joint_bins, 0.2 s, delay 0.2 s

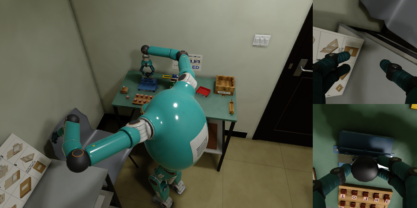R joints 69 73 -51 80 86 -92 165, 522 -415 130, 0 0 -100, -81 -59 0, 39, tips 0 -29 145, 12 27 146, -12 27 146. L joints 76 110 -67 125 -110 66 -90, 445 469 223, 48 29 -83, -57 -62 -54, 48, tips 0 33 145, 12 -32 147, -12 -32 147. Torso joints 470. Base. Camera -491 703 1257, 46 -54 -70, -79 -61 -4

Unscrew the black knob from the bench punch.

128 128 129 128 128 128 79 44 128 141 125 128 122 126 128 119 126 128 128 128 128 128 128 128 98 128 128 128 128 128 128 128 128 128 128 128 128 128
